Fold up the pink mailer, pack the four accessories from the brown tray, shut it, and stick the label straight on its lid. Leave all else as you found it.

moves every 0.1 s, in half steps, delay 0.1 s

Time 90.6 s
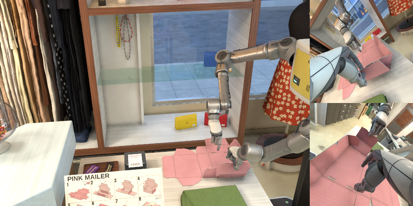C527 R588756622500600498498498400043t512511634i516593635m507547580r489544571e613659718 L596749562486598516516519403000t517467622i521450621m507452567r489453560e645645478

R581484564500514500500 L502504495502504499500t499507500i499490502m500501503r500501503
R581492566499514498500 L501500491502504499500t499509500i498484502m500501506r500503506
R581496566501516497500 L502484487502504499500t498510500i497481501m500501506r500503507
R583496566502516499500 L502466487t498510501i497483500m500500507r500502507
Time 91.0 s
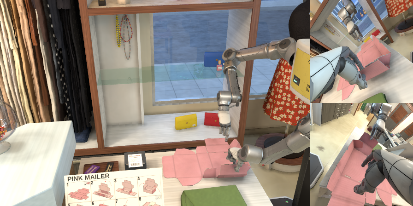C527 R604751636500600498487498401046t512508634i516594635m507547580r489544571e630662736 L596750561486597518513520403010t516473622i520440623m507453570r489455563e644644479

R583494566502516499500 L503452503497498499500t498510505i498486500m499500507
R583494566500516500500 L506450523492492496500t499506504i499491500r500500503
R583494566500514500500 L507468555490482491500t499502501i499495500
R576494562502514499500 L508492580490474489500m500500501
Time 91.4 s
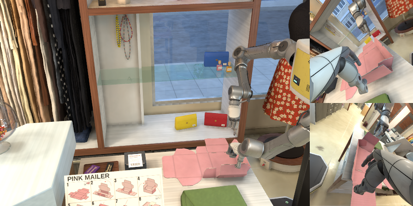C527 R621750650500600499475499403046t512508634i516594635m507547580r489544571e652663750 L596741561487598516515518403032t513485626i517421623m506453579r489457570e644637478

R548498538 L507504589489472487500
L507508589490472489500t500499498e479576537
R502500499 L506516587490472489500t501498498
L506528581490472491500t501497497
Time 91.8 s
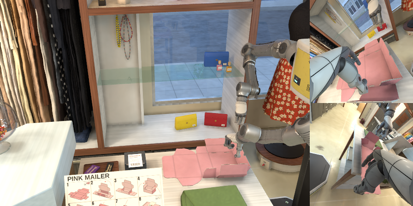C527 R632749659500600500469500405046t512508634i516594635m507547580r489544571e664660757 L598741579495600506536507407032t514484625i516419623m506453580r489457571e641650483

L506552557494480494500t501497498
L506572530
L506552511500498500500
Lt500499500
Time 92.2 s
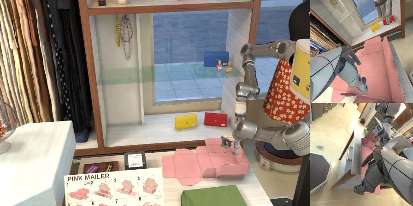C527 R631749659500600500469500405046t512508634i516594635m507547580r489544571e664660757 L599752592501600500549499413029t515481622i516419623m506453580r489456571e638666493

L503502497
hold
hold
hold
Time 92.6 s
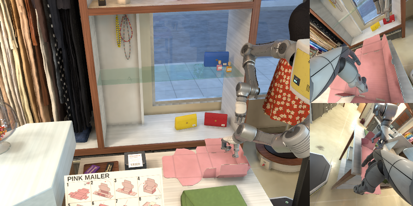C527 R631749659500600500469500405046t512508634i516594635m507547580r489544571e664660757 L599754592501600500549500413028t515480622i516419623m506453580r489457571e639669494

L504498499
R502500499 L504496499
hold
hold
hold
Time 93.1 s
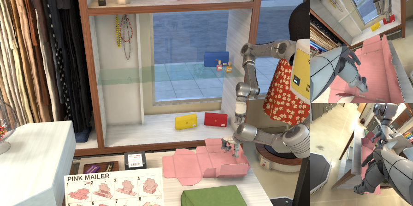C527 R631749659500600500469500405046t512508634i516594635m507547580r489544571e664660757 L599754592500600500549500413028t515480622i516419623m506453580r489456571e639669494

Lt500501501i500499502
Lt499505506i499492508
Lt496516511i499481511
Lt495525510i500474508
Lt496522504i501479502
hold
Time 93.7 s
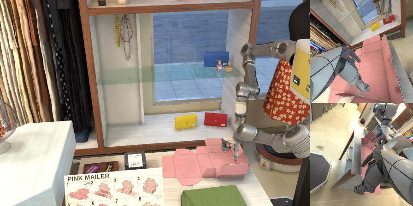C527 R631749659500600500469500405046t512508634i516594635m507547580r489544571e664660757 L599754592500600500549500413061t510501635i515393635m506453580r489456571e639669494

Lt499506498
hold
hold
Lt500501500
hold
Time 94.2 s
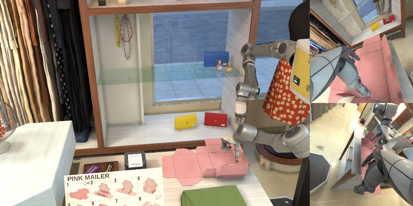C527 R631749659500600500469500405046t512508634i516594635m507547580r489544571e664660757 L599754592500600500549500413074t509510633i516387634m506453580r489456571e639669494

Ri500501501
Rt499496500i500506501
Rt498489500i500512500
Rt497485500i500515499
Rt498487499i500512499
hold
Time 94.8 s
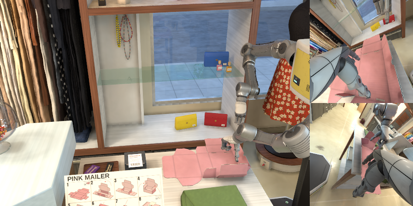C527 R631749659500600500469500405067t509495634i516609635m507547580r489544571e664660757 L599754592500600500549500413074t509510633i516387634m506453580r489456571e639669494

hold
Rt500499500
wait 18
Rt500502501i500498501 Lt501495501i500507501
Rt501505501i500494501 Lt501491501i500511501
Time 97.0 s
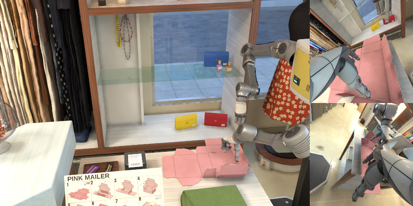C527 R631749659500600500469500405073t509490633i516611635m507547580r489544571e664660757 L599754592500600500549500413074t509510633i516388634m506453580r489456571e639669494

Rt501508501i500491501 Lt502489501i500512501
Rt501509500i500495500 Lt502489500i500510500
Rt501508500i500496500 Lt502490500i500510500
Rt500502500i500496500 Lt502490500i500506500
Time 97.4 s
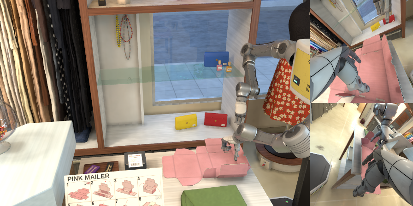C527 R631749659500600500469500405059t510500634i516603636m507547580r489544571e664660757 L599754592500600500549500413052t511496634i516403635m506453580r489456571e639669494

Rt500499500i500499500 Lt501495500i500506500
Rt500509500i500491501m500500499r500500499 Lt501496500i500504500
Rt500500499i500499500m499500500r500499500 Lt500497500i500505500
Rt499500500m500500501 Lt501486499i501514499m500500498r500500498
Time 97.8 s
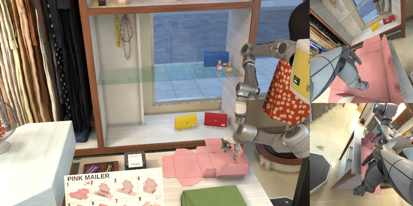C527 R631749659500600500469500405050t511505634i516596636m507547580r489544571e664660757 L599754592500600500549500413041t512489634i516411635m506453580r489456571e639669494

Rt500497500m500500501r500500501 Lt500499500i500500501m500500501r500500501
Lt500502500i500496500m500500501r500500501
L501508497
L499546498
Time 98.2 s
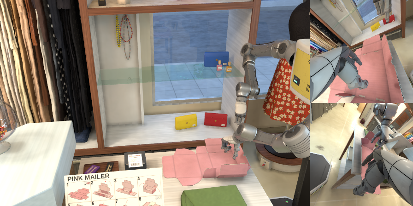C527 R631749659500600500469500405054t511503634i516599636m507547581r489544572e664660757 L599754592500600500549500413037t513486634i517412635m506453580r489457571e639669494

L498582501
L500588500
L500574500
L502554499
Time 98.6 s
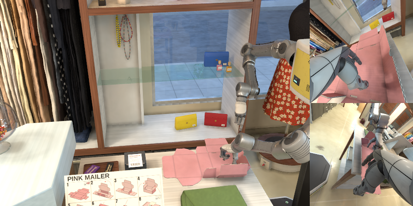C527 R631749659500600500469500405054t511503634i516599636m507547581r489544572e664660757 L599770593501600500549499413039t512487634i517411635m506453580r489456571e642678498

L502536499
L503524497
L504528494498498501500
hold
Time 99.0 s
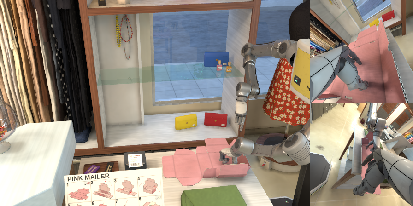C527 R632749659500600500469500405054t511503634i516599636m507547581r489544572e664660757 L598775593500600500549500413039t512488633i517413635m506453580r489456571e643683501

L504530492t500498501i499497501
hold
Lt500497501
Lt500496501i499495502
Lt500499500i500498501
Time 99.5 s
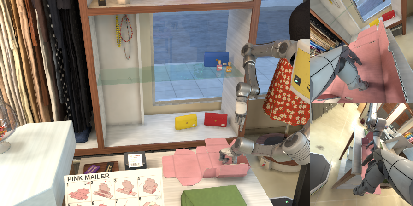C527 R632749659500600500469500405054t511503634i516599636m507547581r489544572e664660756 L598775594500600500549500413039t512489634i516414635m506453580r489456571e643683501

R497498497 Lt500495500i500503500m500500498r500500499
Lt500491499i500508499m500500496r500500497
Lt500490500
R499498498 Lt500491500i500506500m500500497r500500497
